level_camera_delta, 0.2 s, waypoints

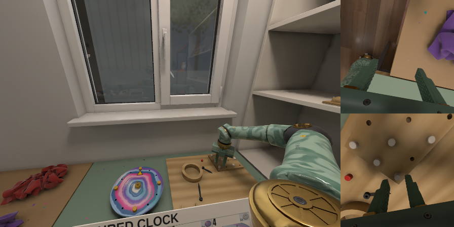R 300 513 536, 0 100 1, 87 0 -50, 30. L -567 393 -1, 0 100 -1, -17 1 99, 70. Base. Camera 575, 0 35 94, 100 0 0

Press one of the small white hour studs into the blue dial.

R500500500 L500500500 B500500500
